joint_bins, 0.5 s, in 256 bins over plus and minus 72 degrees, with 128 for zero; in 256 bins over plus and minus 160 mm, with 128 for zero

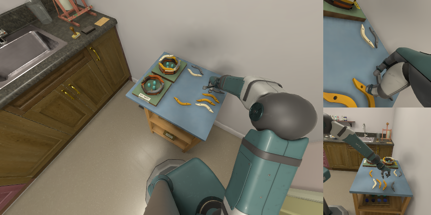R joints -49 45 91 8 -5, 477 503 70, 4 -3 -100, 60 80 0, 15, tips 15 26 125, 16 68 126, 6 44 74. Torso joints 608. Base. Head 62 63. Camera -30 229 740, 21 40 -89, 88 -47 0

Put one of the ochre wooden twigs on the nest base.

131 129 128 127 128 41 128 128 128 128 128 128 128 128 128 128 128 128 128 128 128
